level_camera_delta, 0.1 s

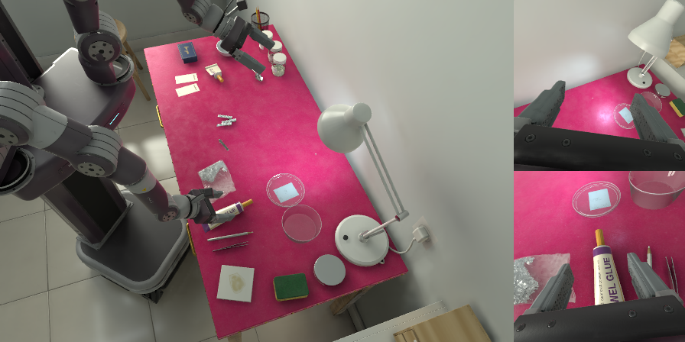R -72 1045 513, 68 65 35, 45 1 -89, 78. L 45 717 826, 83 50 -23, -27 1 -96, 94. Camera 1113, 3 85 52, 100 -3 0

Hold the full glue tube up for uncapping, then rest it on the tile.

R511526501500500500500 L501500500500500500500
